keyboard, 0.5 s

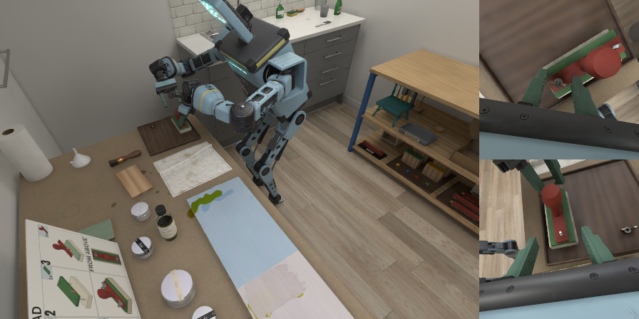R -386 745 1268, 36 64 -67, -88 0 -48, 66. L -320 779 1145, -39 91 9, 25 0 97, 39. Base. Camera 845, -3 68 74, 100 4 0

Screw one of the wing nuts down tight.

L> r11 l2 z3
